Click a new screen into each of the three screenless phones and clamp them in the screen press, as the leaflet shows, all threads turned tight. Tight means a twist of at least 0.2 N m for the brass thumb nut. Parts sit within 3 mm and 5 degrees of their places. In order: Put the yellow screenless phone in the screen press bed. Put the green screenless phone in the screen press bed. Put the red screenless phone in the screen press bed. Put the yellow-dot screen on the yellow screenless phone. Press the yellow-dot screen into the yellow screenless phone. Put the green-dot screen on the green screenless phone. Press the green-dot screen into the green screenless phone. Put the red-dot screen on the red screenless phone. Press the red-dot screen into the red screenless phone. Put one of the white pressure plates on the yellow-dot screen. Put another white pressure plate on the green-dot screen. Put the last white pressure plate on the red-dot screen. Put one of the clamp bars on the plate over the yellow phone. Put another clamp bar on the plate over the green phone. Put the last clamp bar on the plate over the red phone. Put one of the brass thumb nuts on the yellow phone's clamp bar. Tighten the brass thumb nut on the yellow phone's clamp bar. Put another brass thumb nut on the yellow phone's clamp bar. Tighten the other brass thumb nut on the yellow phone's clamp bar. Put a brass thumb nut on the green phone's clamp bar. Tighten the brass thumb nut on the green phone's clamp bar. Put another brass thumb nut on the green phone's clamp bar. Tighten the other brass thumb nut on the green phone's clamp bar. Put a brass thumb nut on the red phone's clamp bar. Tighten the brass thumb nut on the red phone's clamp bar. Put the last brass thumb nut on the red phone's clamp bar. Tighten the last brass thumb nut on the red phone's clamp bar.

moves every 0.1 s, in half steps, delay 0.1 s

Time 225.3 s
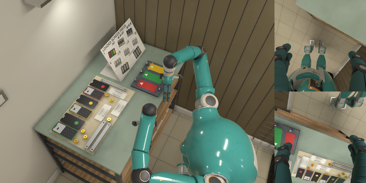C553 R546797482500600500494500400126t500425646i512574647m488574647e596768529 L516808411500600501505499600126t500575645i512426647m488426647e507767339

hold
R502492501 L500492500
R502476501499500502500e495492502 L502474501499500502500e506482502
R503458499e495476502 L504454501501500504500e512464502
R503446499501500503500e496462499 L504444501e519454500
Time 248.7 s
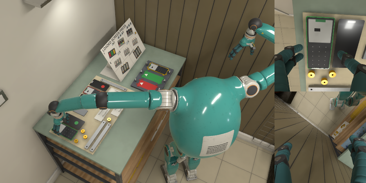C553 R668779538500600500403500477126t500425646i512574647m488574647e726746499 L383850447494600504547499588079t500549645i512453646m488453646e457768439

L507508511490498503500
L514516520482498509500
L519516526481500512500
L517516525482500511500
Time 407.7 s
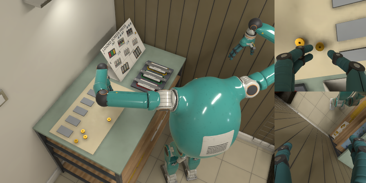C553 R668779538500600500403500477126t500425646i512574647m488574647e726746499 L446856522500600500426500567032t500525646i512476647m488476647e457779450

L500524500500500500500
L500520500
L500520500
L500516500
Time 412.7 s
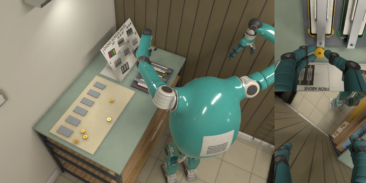C553 R668779538500600500403500477126t500425646i512574647m488574647e726746500 L519847598500600501455501411017t500517646i512483647m488484646e510788523

L503522499500496500500
L500520500
L500516500
L500514500
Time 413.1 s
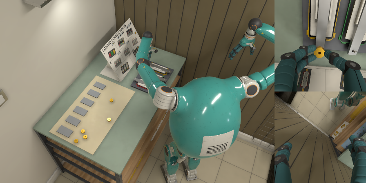C553 R668779538500600500403500477126t500425646i512574647m488574647e726746500 L519851598500600501459501409017t500517646i512483647m488484646e511790523

L500514500
hold
hold
hold
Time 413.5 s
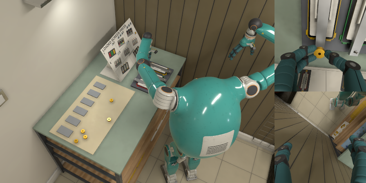C553 R668779538500600500403500477126t500425646i512574647m488574647e726746499 L519852598500600501459501409016t500517645i512484646m488484646e511790523

hold
L500500500
hold
L502504501
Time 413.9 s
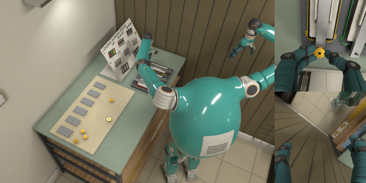C553 R668779538500600500403500477126t500425646i512574647m488574647e726746500 L519853597500600501459501409016t500517646i512483647m488485646e511791523

hold
hold
L497486503500506500500
L492470506500514500500
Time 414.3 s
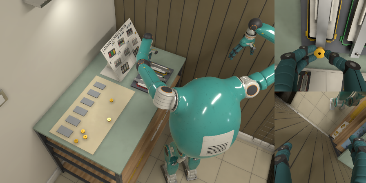C553 R668779538500600500403500477126t500425646i512574647m488574647e726746500 L519853597500600501458501409016t500517646i512483647m488485646e511791523

L488458509500514500500
L489460507500512500500
L497482501t500496499i500504500m500503500
Lt500502503i500498502m500499502
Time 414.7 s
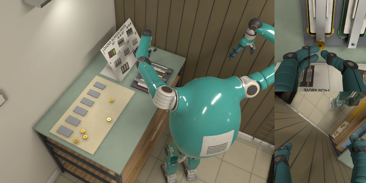C553 R668779538500600500403500477126t500425646i512574647m488574647e726746499 L517846599500600501450501414002t500509643i512491644m488489645e512786524

Lt500501503i500500502m500501502
Lt500500502i500502501m500502501
Lt500501501i500498501m500498501
Lt500512500i500488500m500489500
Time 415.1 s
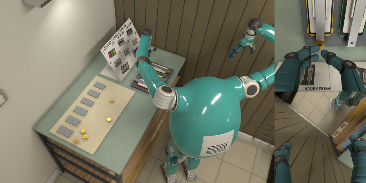C553 R667779538500600500403500477126t500425646i512574647m488574647e726746500 L517846599500600501450501414001t500509645i512491646m488491647e512786524

Lt500516500i500485500m500486500
Li500488500
hold
Lm500497500
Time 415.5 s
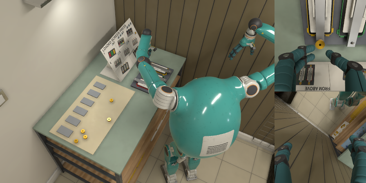C553 R667779538500600500403500477126t500425646i512574647m488574647e726746500 L517846599500600501450500414029t500524646i512478646m488478647e512786524

hold
hold
L508508494500490500500
L514518490500482500500
L510522491500486500500
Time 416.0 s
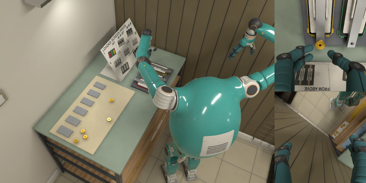C553 R668779538500600500403500477126t500425646i512574647m488574647e726746500 L519847598500600501454500411032t500525645i512476647m488476647e510788523

L503520497
L498518499
L500516500
L500512500
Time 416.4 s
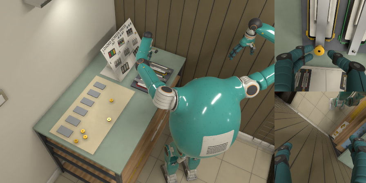C553 R668779538500600500403500477126t500425646i512574647m488574647e726746500 L519851597500600501458501409032t500525645i512476647m488476647e510790523

L500510500
hold
L502502501
hold
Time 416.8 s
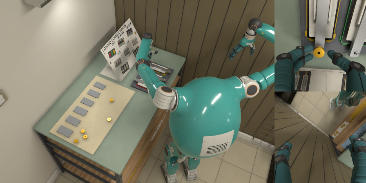C553 R667779538500600500403500477126t500425646i512574647m488574647e726746500 L519853597500600501458500409032t500525645i512476647m488476647e511791523

hold
L500500500500506500500t500496500i500504500m500504500
L500500500500516500500t500495500i500505500m500505500
L500500500500540500500t500495500i500505500m500505500
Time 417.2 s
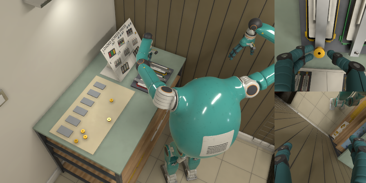C553 R667779538500600500403500477126t500425646i512574647m488574647e726746500 L519853597500600501453500412027t500522645i512479647m488479647e511791523

L499500502500568500500t500495500i500505500m500505500
L497500501500592500500t500495500i500505500m500505500
L499500502500606500500t500495500i500505500m500505500
L499500502500614500500t500499500i500501500m500501500
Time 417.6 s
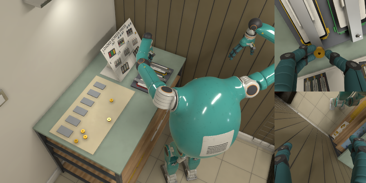C553 R668779538500600500403500477126t500425646i512574647m488574647e726746500 L519853598500600501409500458019t500519646i512482647m488483647e511790523

L499500502500616500500t500490496i500508497m500507497
L499500502500616500500t500482492i500515494m500513495
L499500502502616501500t500477488i500519491m500517492
L501500503502614501500i500518492m500516493
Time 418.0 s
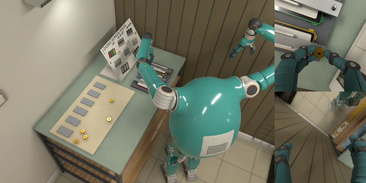C553 R668779538500600500403500477126t500425646i512574647m488574647e726746500 L519853598500600501409500542015t500516645i512484646m488485646e512789524

L501500503500614500500t500478489i500519492m500517493
L502498501500616500500
L502498501502616501500t500479490
L502498501502614501500
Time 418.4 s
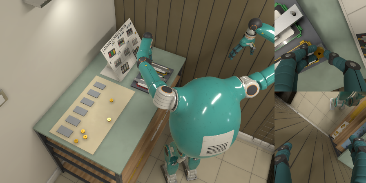C553 R667779538500600500403500477126t500425646i512574647m488574647e726746500 L519853598500600501473499596014t500516645i512484646m488485646e512788524

L503498499502616501500
L503500499500616500500
L503500499500616500500
L503498499502616501500
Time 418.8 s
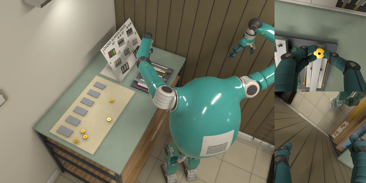C553 R667779538500600500403500477126t500425646i512574647m488574647e726746499 L520853598500600500556500583014t500516645i512484646m488485646e512787524

L503498499502616501500
L501500498500614500500
L501500498500614500500
L501498498500614500500
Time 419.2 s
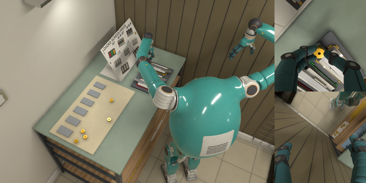C553 R667779538500600500403500477126t500425646i512574647m488574647e726746499 L520853598500600501599500512014t500516645i512484646m488485646e512786524

L501498498500616500500
L499500497500616500500
L499500497500616500500
L499500497500616500500e493506495
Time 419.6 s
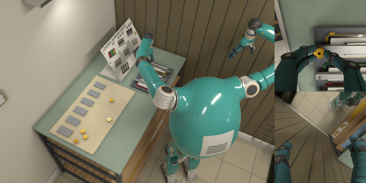C553 R667779538500600500403500477126t500425646i512574647m488574647e726746499 L520853598500600500573501432014t500516645i512484646m488485646e511786524

L499500497500612500500
L499498497500596500500
L498498499500576500500
L500500500500544500500
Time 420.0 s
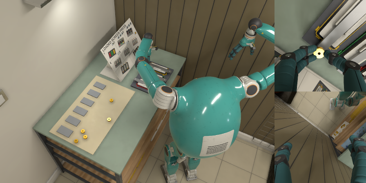C553 R667779538500600500403500477126t500425646i512574647m488574647e726746500 L520853597500600501510501400014t500516645i512484646m488485646e510786523

hold
hold
hold
L501498498500498500500t500489496i500510497m500508498
L501498498500494500500t500499500i500501500m500501500
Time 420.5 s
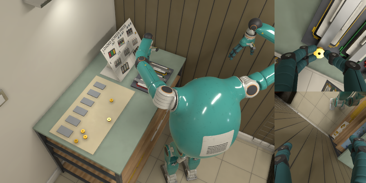C553 R667779538500600500403500477126t500425646i512574647m488574647e726746500 L520853597499600501503501400014t500516645i512484646m488485646e509786523

L500500500498476499500t500502500i500499500m500499500
L502500501499448497500t500503499i500498499m500498499
L502500501500420500500t500503499i500497499m500497499
L502500501500400500500t500503500i500497500m500497500
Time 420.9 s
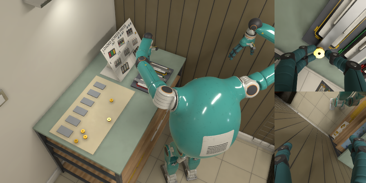C553 R668779538500600500403500477126t500425646i512574647m488574647e726746500 L520853597500600501531500405020t500519645i512482646m488482646e510786524

L502500501500390500500m500498500
L502500501500386500500t500501500
L501500503500384500500t500501500i500499500m500499500
L501500503500386500500i500499500m500499500
